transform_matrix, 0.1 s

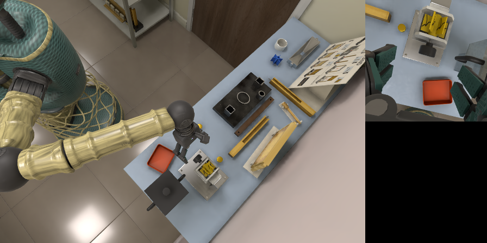R 803 -407 221, 26 -22 -94, -65 -76 0, 97. Base. Camera 734 -608 1091, 2 33 -94, 100 8 5
matrix: 0.714 -0.648 0.264 0.803 -0.608 -0.761 -0.225 -0.407 0.347 0.000 -0.938 0.221; gripper: 0.097
base: 0.000 0.000 0.000

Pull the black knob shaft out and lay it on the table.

matrix: 0.715 -0.648 0.264 0.804 -0.607 -0.762 -0.225 -0.408 0.347 0.001 -0.938 0.217; gripper: 0.057
